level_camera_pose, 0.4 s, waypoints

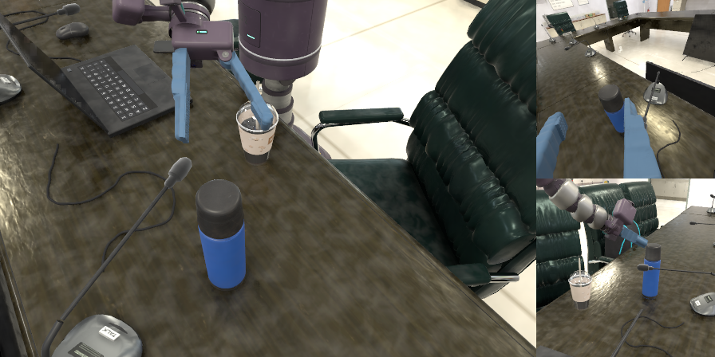R -113 398 428, 3 50 -86, -100 0 -3, 116. Camera 1449, 3 76 65, 100 -3 0
R472600357503550414400500497116

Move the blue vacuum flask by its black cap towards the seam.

R474614333503550414400500496116
